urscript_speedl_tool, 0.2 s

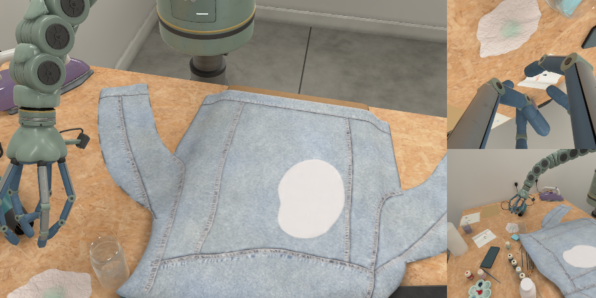R -333 702 449, -7 80 -59, -8 -59 -80, 65, tips 0 38 145, 15 -5 192, 23 32 191, -23 32 191, -15 -5 192. Camera 1603, 0 73 68, 100 0 0

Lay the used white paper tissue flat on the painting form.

speedl(in_tool([0.017, 0.021, 0.027, -0.08, -0.06, 0.16]), a=5)
rq_move(164)
set_thumb([0.000, 0.000, -0.006])
set_index([0.000, 0.000, 0.000])
set_middle([0.000, 0.000, 0.000])
set_ring([0.000, 0.000, 0.000])
set_little([0.000, 0.000, 0.000])
